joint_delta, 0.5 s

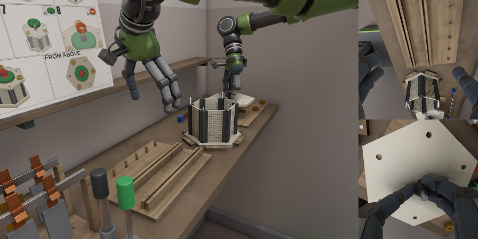R joints -12 19 57 29 -96 53, 512 -84 89, 6 -5 -100, 73 -68 8, 9, tips 0 -13 145, 12 13 146, -12 15 146. L joints 36 4 94 36 -76 138, 476 402 202, -3 -21 -98, 99 -14 0, 99, tips 0 59 146, 12 -58 147, -12 -57 147. Torso joints 842. Base. Camera 134 777 351, 55 -75 -36, -81 -58 -3

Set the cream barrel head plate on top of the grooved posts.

R397483709548388690491t500508497i500492497m500491497 L500500498500501499501t500500500i500500500m500500500 B500500500
